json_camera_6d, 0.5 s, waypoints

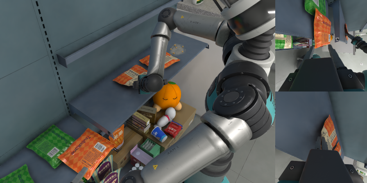R -12 -29 1058, -33 1 94, -3 -100 -1, 2. L -193 302 777, 17 -21 96, 27 -93 -25, 50. Camera 799, 1 -74 -68
{"right": {"position": [-0.012, -0.029, 1.058], "rotation": [-0.944, 0.034, -0.329, -0.034, -0.999, -0.005], "gripper": 0.002}, "left": {"position": [-0.193, 0.302, 0.777], "rotation": [-0.947, -0.304, 0.104, 0.271, -0.929, -0.254], "gripper": 0.050}}

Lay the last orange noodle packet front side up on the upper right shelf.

{"right": {"position": [-0.012, -0.029, 1.058], "rotation": [-0.944, 0.033, -0.329, -0.034, -0.999, -0.004], "gripper": 0.036}, "left": {"position": [-0.193, 0.302, 0.777], "rotation": [-0.947, -0.304, 0.104, 0.271, -0.929, -0.254], "gripper": 0.050}}
